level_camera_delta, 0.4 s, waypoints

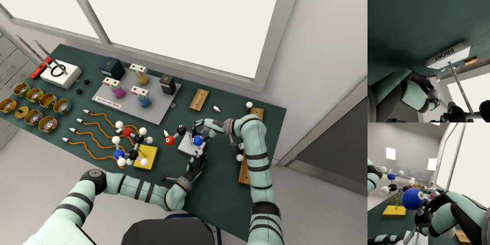R -34 701 307, -65 73 -21, -63 -36 69, 31, tips 13 17 104, 18 62 105, 3 60 105. L -37 772 259, 30 -50 81, -63 -74 -22, 20, tips 13 -22 104, 18 -55 105, 3 -54 105. Base. Camera 850, -11 88 46, 99 13 0

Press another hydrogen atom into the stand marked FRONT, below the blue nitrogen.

R500500500500500500485t502517496i499490498m500495499 L500497504502498498485t501488497i500507498m500505498 B500500500
